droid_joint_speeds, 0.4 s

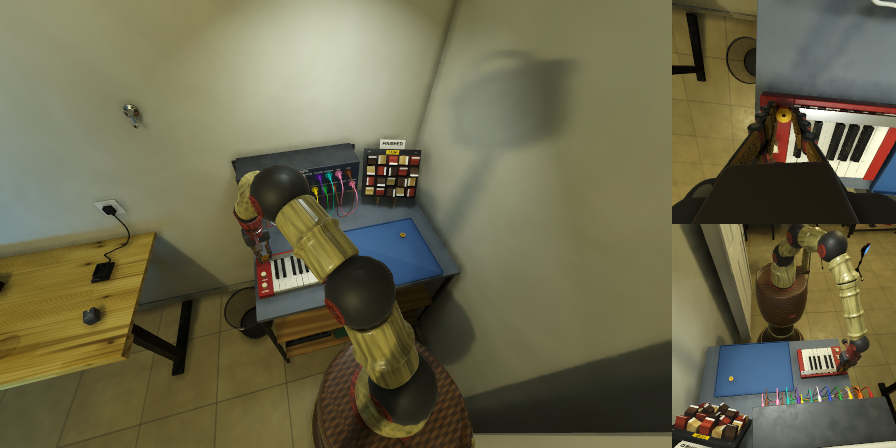R joints -7 37 28 75 0 40 17, 687 82 70, 0 0 -100, -18 -98 0, 23. Torso joints 273. Base. Camera 46 151 960, 54 -36 -77, -55 -84 1

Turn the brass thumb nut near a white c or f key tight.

[-0.01, 0.00, 0.00, 0.00, -0.02, -0.01, 0.14, 0.90, 0.000, 0.000, 0.000, 0.000]
